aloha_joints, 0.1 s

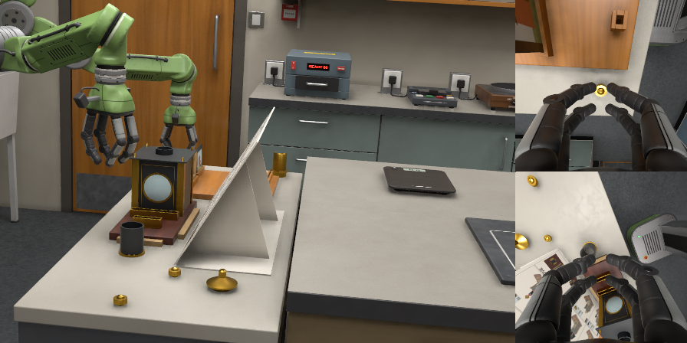R joints 23 -21 85 45 126 140 -52, 458 -354 200, 0 0 -100, -91 42 0, 14, tips 18 -15 147, 18 15 147, -18 14 146, -18 -15 147. L joints 22 -17 68 37 34 -106 12, 458 353 47, 0 0 -100, -100 0 0, 14, tips 18 15 146, 18 -15 146, -18 -15 147, -18 15 147. Torso joints 818. Base. Camera 863 -1706 543, -8 97 -25, 99 9 6
[0.390, -0.305, 1.194, 0.645, 0.588, -1.857, 0.204, 0.11, 0.018, 0.015, 0.146, 0.018, -0.015, 0.146, -0.018, -0.015, 0.147, -0.018, 0.015, 0.147, 0.394, -0.363, 1.485, 0.780, 2.195, 2.449, -0.906, 0.11, 0.018, -0.015, 0.147, 0.018, 0.015, 0.147, -0.018, 0.014, 0.146, -0.018, -0.015, 0.147, 0.818, 0.000, 0.000, 0.000]

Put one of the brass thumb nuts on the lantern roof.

[0.392, -0.284, 1.155, 0.635, 0.569, -1.817, 0.184, 0.11, 0.018, 0.016, 0.146, 0.018, -0.014, 0.146, -0.018, -0.015, 0.147, -0.018, 0.015, 0.147, 0.393, -0.362, 1.485, 0.780, 2.195, 2.449, -0.906, 0.11, 0.018, -0.015, 0.147, 0.018, 0.015, 0.147, -0.018, 0.015, 0.147, -0.018, -0.015, 0.147, 0.818, 0.000, 0.000, 0.000]
